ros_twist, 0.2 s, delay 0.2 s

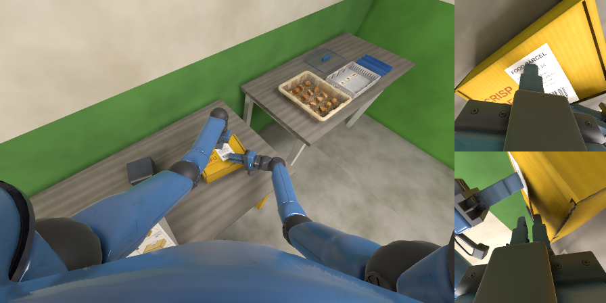R 549 11 886, 28 92 -27, -29 -18 -94, 12. L 623 70 873, 0 0 -100, -23 -97 0, 0. Base. Camera 98 5 1668, 53 3 -85, 6 -100 0

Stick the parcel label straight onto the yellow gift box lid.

right_twist: {linear: {x: -0.044, y: -0.145, z: 0.047}, angular: {x: 0.00, y: 0.00, z: 0.00}}
right_gripper: {position: 0.012}
left_twist: {linear: {x: -0.001, y: 0.000, z: 0.017}, angular: {x: 0.00, y: 0.00, z: 0.00}}
left_gripper: {position: 0.000}
cmd_vel: {linear: {x: 0.000, y: 0.000}, angular: {z: 0.00}}
